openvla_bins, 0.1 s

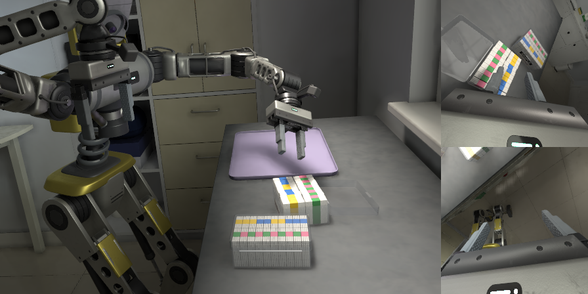R -208 -45 821, 8 94 33, -41 33 -85, 110. L 172 10 1059, -2 87 -50, -89 -24 -39, 45. Base. Camera 518, -8 -94 -33

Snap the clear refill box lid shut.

128 128 128 128 128 128 255 133 126 131 127 116 135 105 128 128 128
